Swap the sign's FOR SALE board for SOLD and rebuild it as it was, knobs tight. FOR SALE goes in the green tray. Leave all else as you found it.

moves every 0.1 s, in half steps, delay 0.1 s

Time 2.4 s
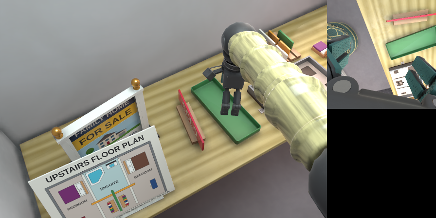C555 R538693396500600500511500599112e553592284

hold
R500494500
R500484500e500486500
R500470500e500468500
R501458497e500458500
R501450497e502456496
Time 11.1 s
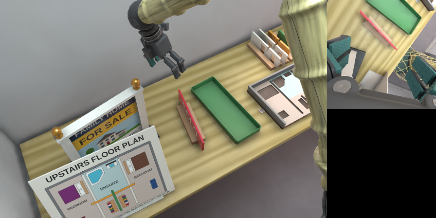C555 R488700436525597498566481427112e550575374

R455494492511528509500e519510525
R456492491508528509500e519510525
R459490491507528511500e519510525
R462488490505528509500e518508522
R463486489505526509500e518508522
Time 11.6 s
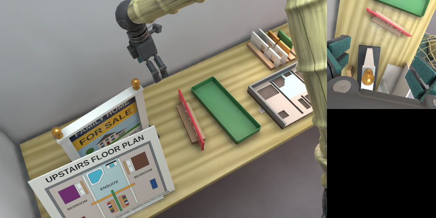C555 R476698434517599500544493411112e554578381

R466486488505524509500e518508519
R467486490503524510500e518510519
R470486489503524510500e516510518
R472486490501522508500e515508517
R475484490501520508500e513508516
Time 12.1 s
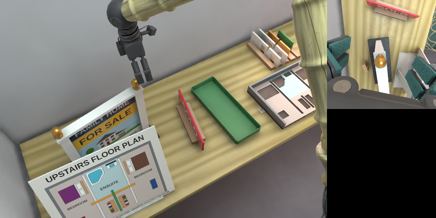C555 R467694431509600501522499402112e558580386

R479486491501518508500e514506514
R481486492499516507500e513506513
R482486494501514506500e510506513
R483488492501514506500e510506510
R487490494499512504500e507504508
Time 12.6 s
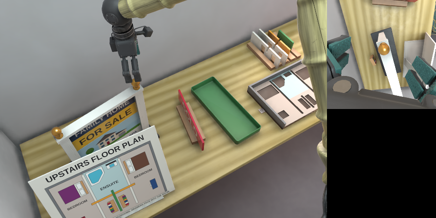C555 R462690429503600500506500400112e561581389

R491490495499508504500e507504508
R492492497500506503500e506504505
R495496496500506503500e505504504
R497496498e503502502
R498498499e499500502
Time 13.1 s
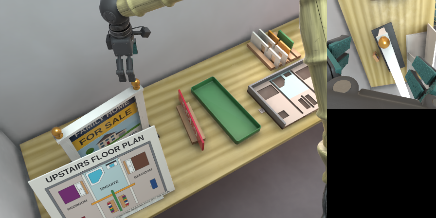C555 R459688428500600500498500400112e563582390

Re499500502
hold
hold
R507504498500518500460e481480470
R514510496500536500460e463462440
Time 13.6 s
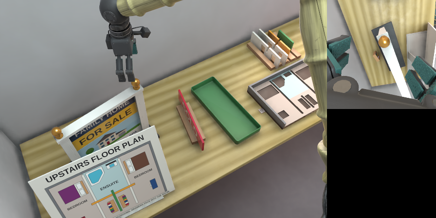C555 R460689429500600500493500400111e561580388

R512518494501538498460e457468441
R509528495501530498460e456480452
R507538501500516500474e457492464
R503542502e460500473
R501542498e459504478
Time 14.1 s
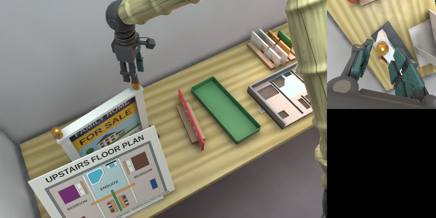C555 R462698428500600500471500404045e550576376

R501540496500500500500e458504479
R500538497e459506478
R500534500e464506481
R500520500
hold
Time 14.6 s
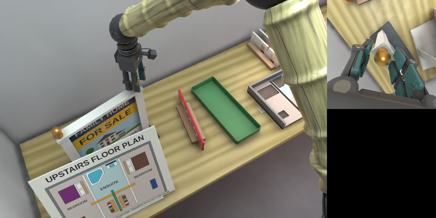C555 R462707428500600499471500404045e540577371

R501498498
hold
hold
hold
R500498500500500500460
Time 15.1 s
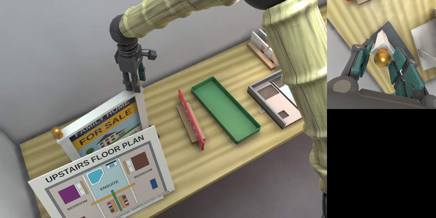C555 R462707428500600500471500404045e540577371

R500498500500500500460
R498498499500500500460
R500500500501500498468
hold
hold
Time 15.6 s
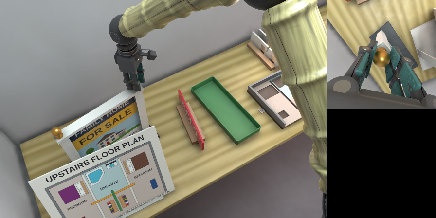C555 R462707427500600499471499404029e540577371

R500500503502476501500
R500500503502432501500
R500500503502400501500e554516558
R500500503500392503500
R500500503499390502500e559526567
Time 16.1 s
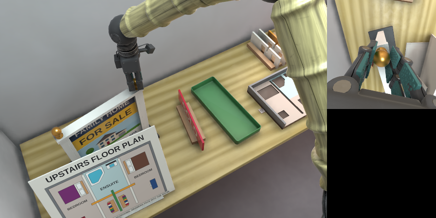C555 R462707427501600500535500406029e549580381

R500500503499390502500
R499500502499392502500e555536566
R499500502499390502500
R499500502499392502500e548544561
R499498502497390500500
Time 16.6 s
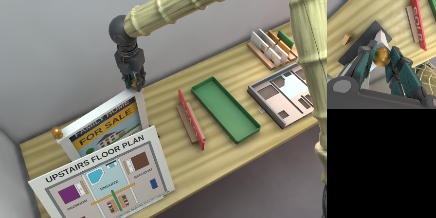C555 R462707427500600501598500482029e562589397

R499498502497390500500
R499498502497390500500e539550551
R499498502499390502500
R499498502499392502500e529548544
R499498502499390502500
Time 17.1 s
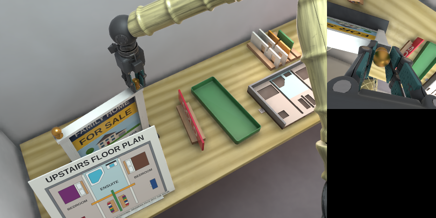C555 R462707427500600501565499576029e571601409

R499498502497392500500e524546537
R498498503497390500500
R498498503497390500500e518544529
R499498502499392502500
R499498502499394502500e515538522
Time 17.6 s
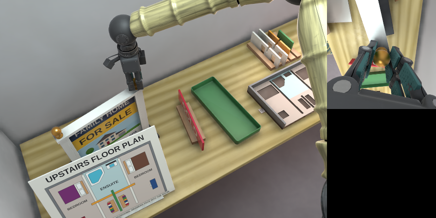C555 R462707428500600501468499595029e576612417

R499498502497396500500
R499498502498396499500e509536520
R499498502498394499500
R499498502498396499500
R499498502498396499500e506530515
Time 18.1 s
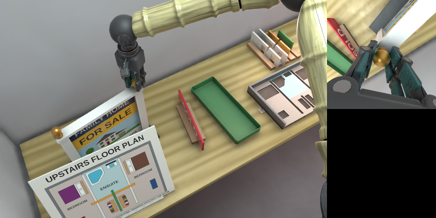C555 R462707428500600500403500525029e579620422

R499498502498396499500
R499498502498396499500
R499498502500396500500e503524510
R499498502500396500500
R499496502501396498500e501520508
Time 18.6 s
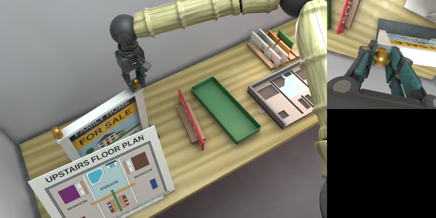C555 R462707427499600500425499433029e581627425

R499496502501398498500
R499496502501410498500e499518507
R499496502501428498500
R498496503500458500500
R498496503500486500500
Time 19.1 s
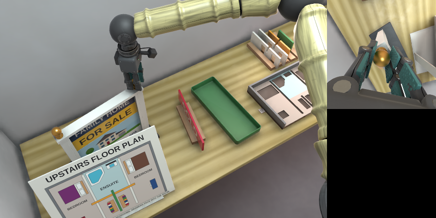C555 R462707427500600499488499401029e582631427

hold
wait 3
R499498502500500500513
hold
hold
hold
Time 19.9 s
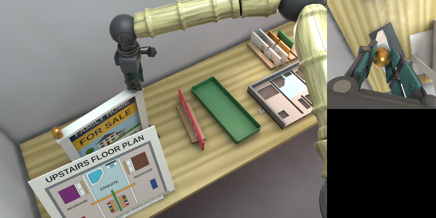C555 R462707427500600499489499401029e582631427

hold
hold
R500498497500520500500
R500498497501560498500
R500498497501592498500e498484493
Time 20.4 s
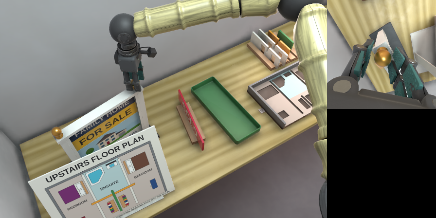C555 R462707428500600499469500405042e581630426

R500498497500602500500
R501498498500602500500e498482493
R500498500500602500500
R498500499500604500500e495480491
R500500497501604498500
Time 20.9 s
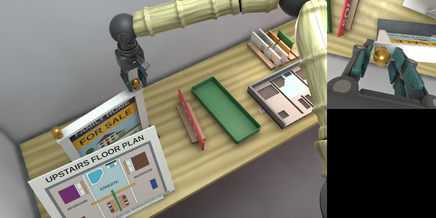C555 R462707428500600499404500473042e580625424

R501498498501602498500e494476488
R500498497500602500500
R500498497500602500500e494476488
R500498500500604500500
R500498500500604500500e491472485
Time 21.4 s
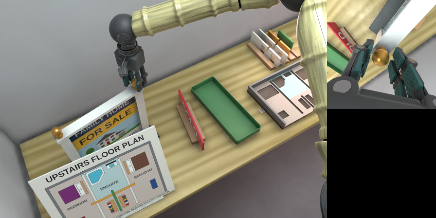C555 R462707428500600499425500566042e578617420

R500500497501602498500
R500500497501602498500e486468482
R500498497500604500500
R501498498500606500500e487466477
R500498500500608500500
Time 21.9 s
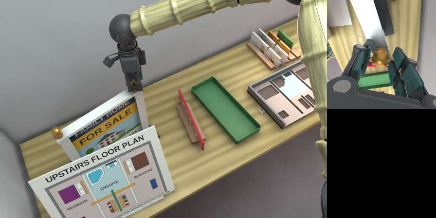C555 R462707428500600500515500599042e575608415

R498500499500608500500e480462471
R500498497501606498500e480462471
R500498497501608498500
R501498498500610500500e473456461
R500498497500608500500
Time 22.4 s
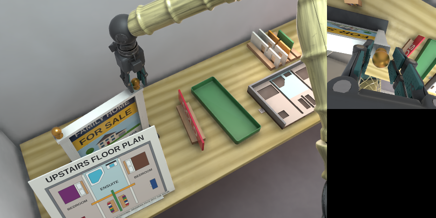C555 R462707428500600500593500537042e568597406

R501500498500608500500e468460457
R500498500500608500500
R500500500501606498500e462462452
R498498499501608498500
R500498497500608500500e455464441
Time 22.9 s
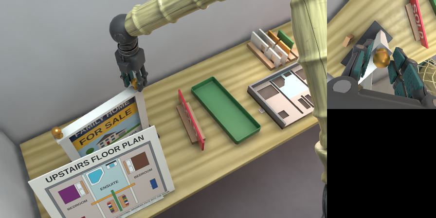C555 R462707428500600500579500439042e558586392

R501498498500608500500e455468441
R501498498501608498500
R500498500501606498500e447474438
R498500499501596498500
R501500498500578500500e436482426
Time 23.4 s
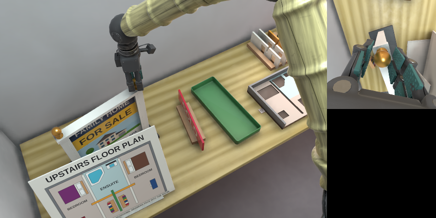C555 R462707428500600500492500400042e544578375

R503500500500548500500e444488435
R498498499501518498500
hold
hold
R500500500500500500460
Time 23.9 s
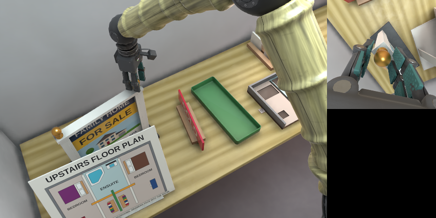C555 R462707428500600500470500405042e537577367

hold
R500498497
hold
R502500501502498501500
R502500501502466501500
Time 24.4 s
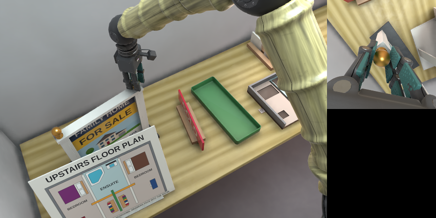C555 R462707427500600500470500405029e537577367

R502500501500422500500e544508550
R502500501500398500500
R503500502499392502500
R502500501499390502500e561524571
R500498503499390502500
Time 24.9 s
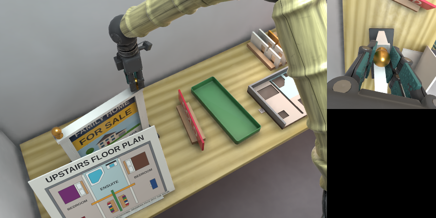C555 R462707427500600501557500418029e550580382

R500498503497392500500e555534569
R500498503497392500500
R500498503497392500500e550542562
R499498502497390500500
R499498502500390500500e542546556
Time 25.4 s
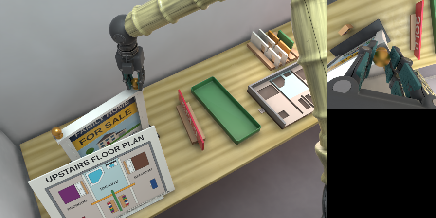C555 R462707427500600500600500507028e563590398

R499498502500392500500
R499498502499392502500e534546547
R499498502499390502500
R499498502500390500500e529548541
R499498502500392500500
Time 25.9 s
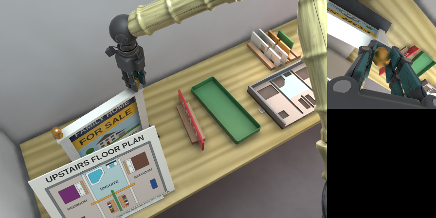C555 R462707427500600500545499589028e572602410

R499498502499392502500
R499498502499392502500e519542530
R499498502499392502500
R499498502499394502500e515540527
R497498500498398499500
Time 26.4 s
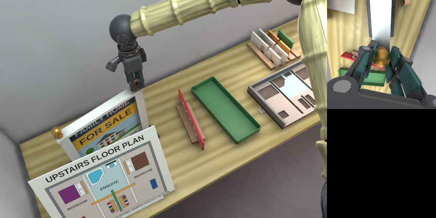C555 R462707428500600500447500585028e577612417

R497498500500396500500e511536521
R497496500499396502500
R499496502498398499500
R500496500500396500500e506530515
R498496499500396500500
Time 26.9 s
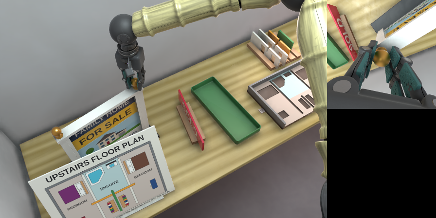C555 R462707428500600500400500503028e580621422

R499496502498396499500e503526512
R500496500500396500500
R500496500500396500500e503524510
R500496500500396500500
R500496500500400500500
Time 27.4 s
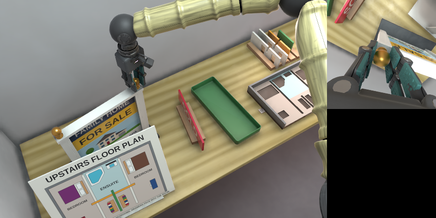C555 R462707427500600500443499418028e581627425

R499496502501414498500e499516507
R499496502500434500500
R499496502500464500500
hold
hold
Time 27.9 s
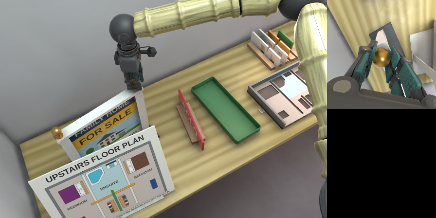C555 R462707427500600499489499401028e581630426

R499496502500500500513
hold
hold
hold
hold
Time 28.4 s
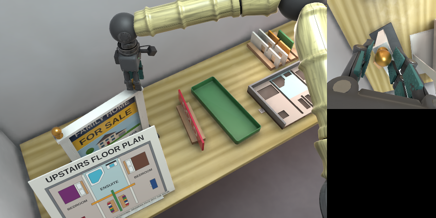C555 R462706428500600499489499401042e581630426

R500500497501528498500
R500500497501570498500e497488495
R500498497500594500500
R500498497500602500500
R501498498500604500500e497478490
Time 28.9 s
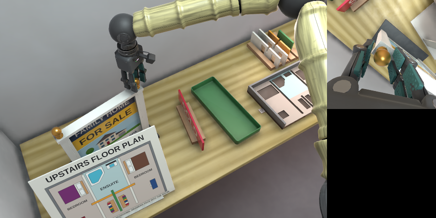C555 R462706428500600500432500427042e580626425

R501498498500602500500
R500498497500602500500e495480491
R498498499500604500500
R498500499501604498500e494476488
R500498497501602498500
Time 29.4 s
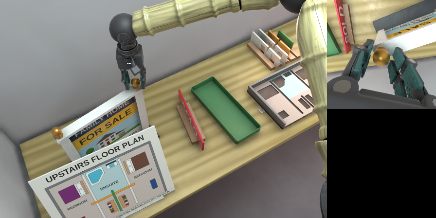C555 R462706428500600500402500518042e579620422

R500500497500602500500
R501498498500604500500e494472485
R501498498500602500500
R500498500500604500500e489468481
R498498499501608498500
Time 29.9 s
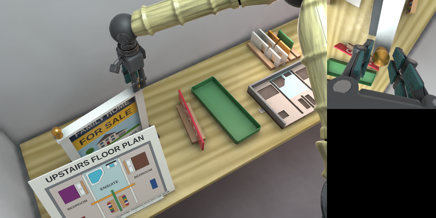C555 R462706428500600500461500592042e577612417

R500498497501608498500e483466476
R500498497500608500500
R501500498500608500500
R500498500500608500500e478460467
R498498499500608500500
